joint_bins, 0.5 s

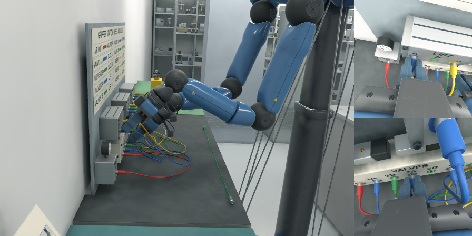R joints -35 20 72 -29 -57 43, 622 55 72, 70 -1 -71, 0 -100 0, 11. L joints 5 9 108 4 -74 -5, 622 247 188, 70 0 -72, 0 -100 0, 11. Torso joints 782. Base. Camera 511 1244 529, -5 -96 -29, -100 4 5

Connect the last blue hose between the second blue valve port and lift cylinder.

126 124 136 128 125 128 0 128 124 135 128 126 128 0 128 129 128 128
